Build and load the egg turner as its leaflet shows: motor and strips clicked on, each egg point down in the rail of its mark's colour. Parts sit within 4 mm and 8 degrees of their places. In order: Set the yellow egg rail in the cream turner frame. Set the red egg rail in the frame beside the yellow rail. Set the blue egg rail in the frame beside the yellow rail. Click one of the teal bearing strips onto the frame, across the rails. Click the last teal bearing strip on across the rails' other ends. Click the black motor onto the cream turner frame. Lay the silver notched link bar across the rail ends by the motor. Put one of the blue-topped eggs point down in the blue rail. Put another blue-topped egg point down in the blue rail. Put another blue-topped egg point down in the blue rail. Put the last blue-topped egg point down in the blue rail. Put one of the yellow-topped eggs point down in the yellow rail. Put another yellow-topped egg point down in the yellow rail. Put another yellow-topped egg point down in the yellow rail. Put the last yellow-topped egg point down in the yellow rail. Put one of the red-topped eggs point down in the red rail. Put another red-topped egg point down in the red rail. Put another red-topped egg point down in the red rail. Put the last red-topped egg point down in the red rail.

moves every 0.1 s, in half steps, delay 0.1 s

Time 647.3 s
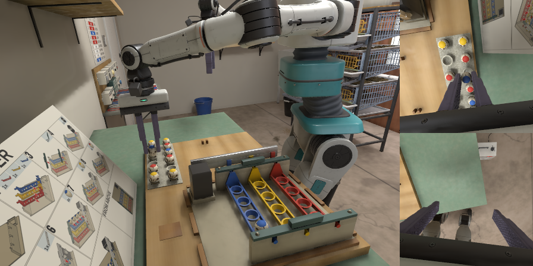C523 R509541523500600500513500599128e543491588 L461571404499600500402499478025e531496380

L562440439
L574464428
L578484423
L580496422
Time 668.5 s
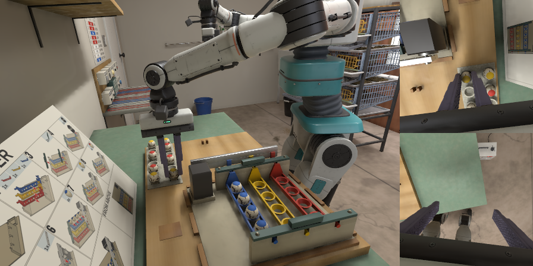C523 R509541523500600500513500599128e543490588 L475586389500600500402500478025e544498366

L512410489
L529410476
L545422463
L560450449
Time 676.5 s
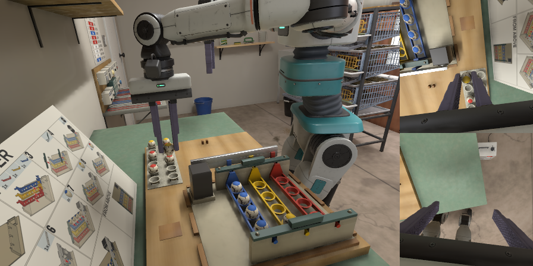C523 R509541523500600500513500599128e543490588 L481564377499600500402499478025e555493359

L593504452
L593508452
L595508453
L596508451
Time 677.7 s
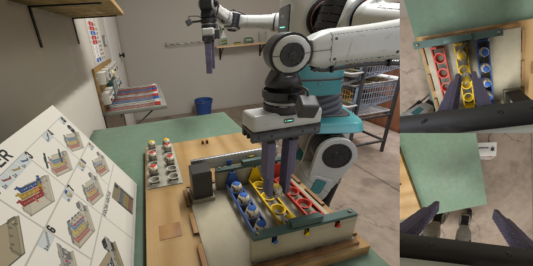C523 R509541523500600500513500599128e543490588 L535584349500600500402500478025e609506352

L505538498
L500516500
hold
hold
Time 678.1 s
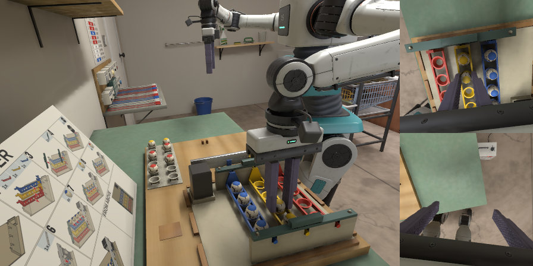C523 R509541523500600500513500599128e543490588 L535587349500600500402500478025e609505351

L500500500
hold
L500500500500500500510
hold
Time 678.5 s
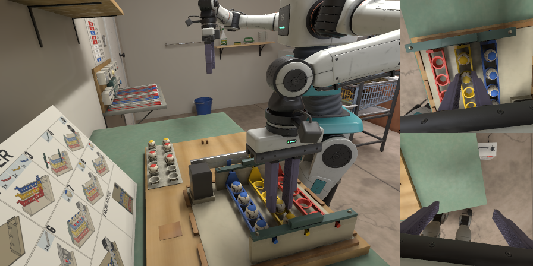C523 R509541523500600500513500599128e543490588 L535587349500600500402500478025e609505351

hold
hold
hold
hold
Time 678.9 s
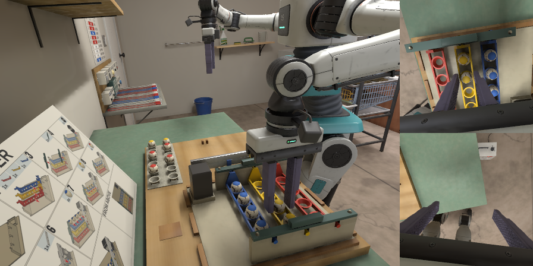C523 R509541523500600500513500599128e543490588 L535587349500600500402500478035e609505351

hold
hold
hold
hold
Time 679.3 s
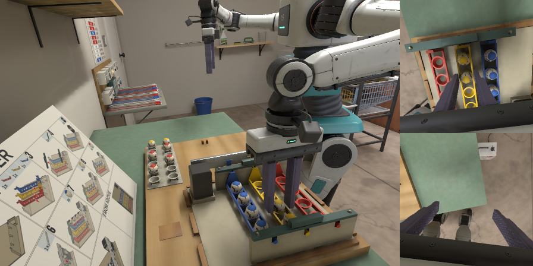C523 R509541523500600500513500599128e543490588 L535587349500600500402500478035e609505351

hold
L499476502e506508502
L497448503e506508502
L486426516e494498498
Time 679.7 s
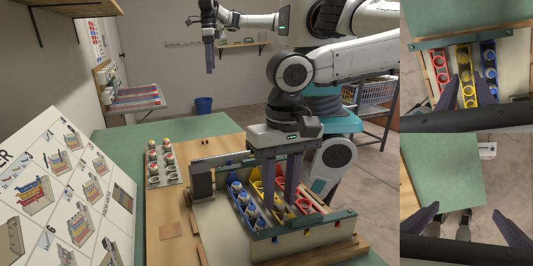C523 R509541523500600500513500599128e543490588 L534582349500600500402500478035e609506352

L473416535501500498504e475492493
L456432559501500498500e448492490
L441456577
L434482585
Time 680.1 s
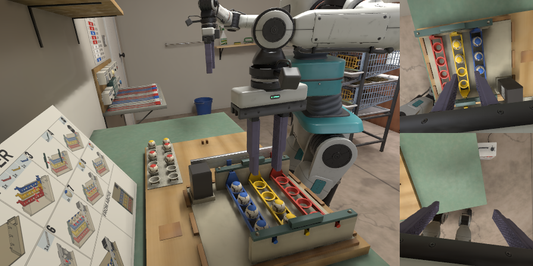C523 R509541523500600500513500599128e543490588 L524567363500600500402500478039e600504350

L431500588
L432508591
L432508591
L431506588
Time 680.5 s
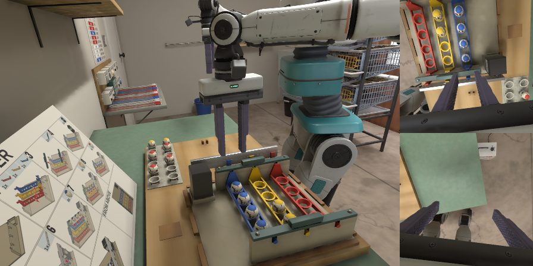C523 R509541523500600500513500599128e543490588 L511568380501600499402501478039e579498350

L431508588
L430508590
L432508591e402476544
L431506588
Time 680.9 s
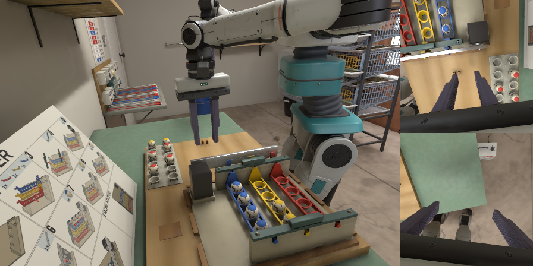C523 R509541523500600500513500599128e543490588 L494570403501600500402501478039e556493358

L431506588
L431508588
L431508588
L431508588
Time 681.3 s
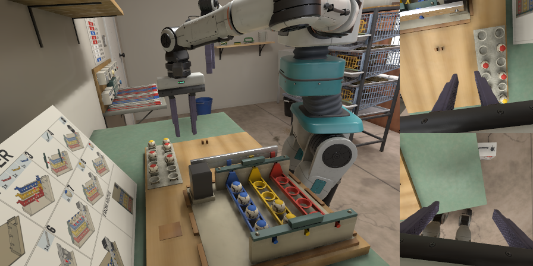C523 R509541523500600500513500599128e543490588 L480571420501600500402501478039e537491373

L431510588
L433518587
L439530578e449512586
L455536554
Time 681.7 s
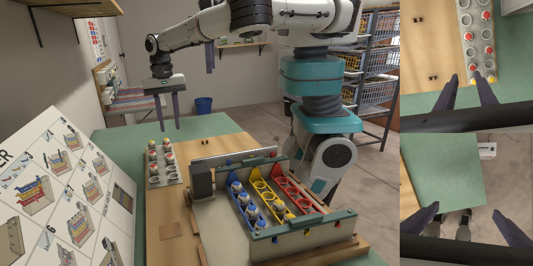C523 R509541523500600500513500599128e543490588 L465576440501600500402501478039e523493392

L475536529
L488524511
L496508501
hold
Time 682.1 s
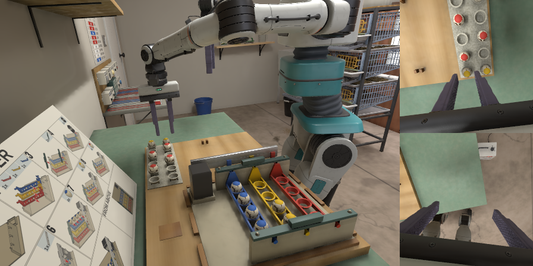C523 R509541523500600500513500599128e543490588 L463581443501600500402501478039e520496398

hold
L500518500
L500536500
L501542498
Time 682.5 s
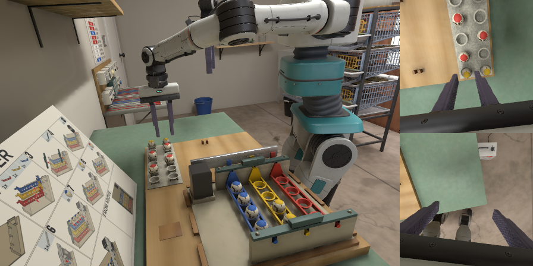C523 R509541523500600500513500599128e543490588 L463586443500600500402500478039e520498398

L500534500
L502520501
L500506500
hold
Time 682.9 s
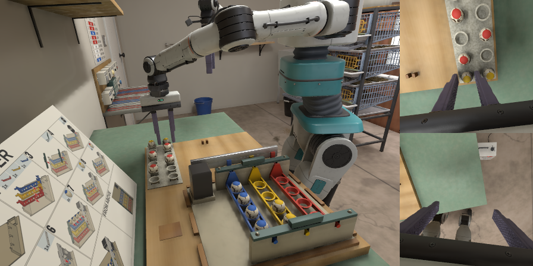C523 R509541523500600500513500599128e543490588 L463589443500600500402500478039e520500399

L500500500500500500483
hold
hold
hold
hold
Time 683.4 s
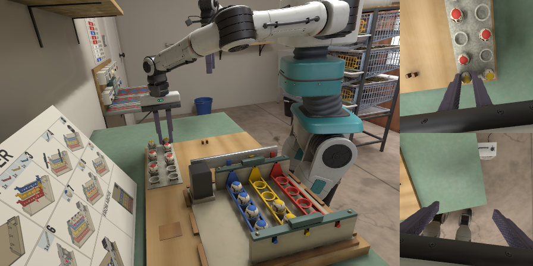C523 R509541523500600500513500599128e543490588 L463589443500600500402500478025e520500399

hold
L503480499
L506456494
L522438474
L541438451
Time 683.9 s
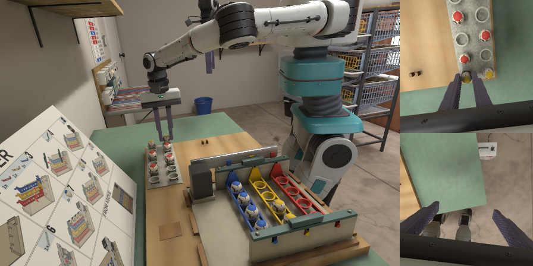C523 R509541523500600500513500599128e543490588 L464583442500600500402500478025e522496394

L554450432
L563464423
L568476420
L568482420
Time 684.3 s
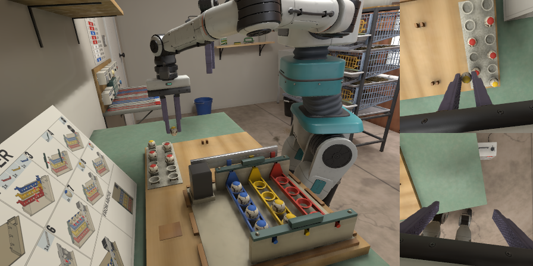C523 R509541523500600500513500599128e543490588 L476573427499600500402499478025e534492376

L569484418e576492429
L569484418
L569484418
L569486418
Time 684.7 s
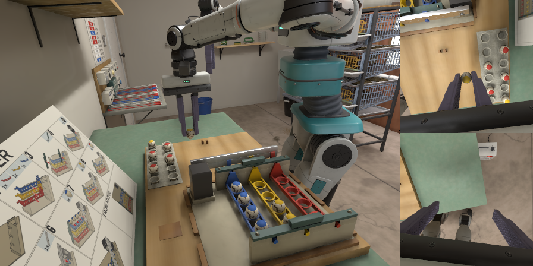C523 R509541523500600500513500599128e543490588 L493569407499600500402500478025e552492361

L567484418
L567484418
L569484418
L569484418
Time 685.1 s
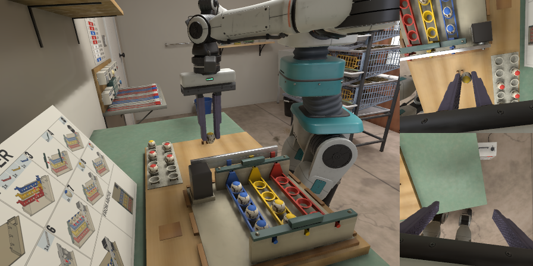C523 R509541523500600500513500599128e543490588 L508565389499600501402500478025e574497352

L568486420
L566488419
L566500419
L565518423e585528505
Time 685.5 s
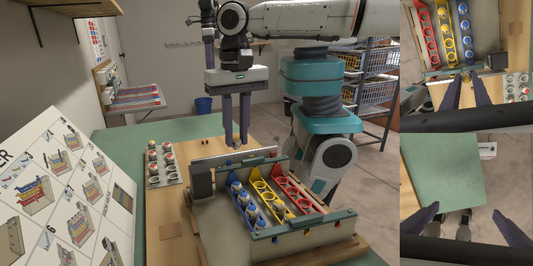C523 R509541523500600500513500599128e543490588 L521563373500600501402500478025e594503349

L555548434e571526508
L541574449e550518509
L526586469
L512584485
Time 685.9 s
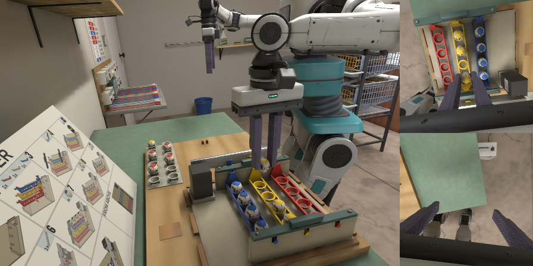C523 R509541523500600500513500599128e543490588 L531575361500600501402500478025e606506351

L504564495
L501538498
L500516500
hold
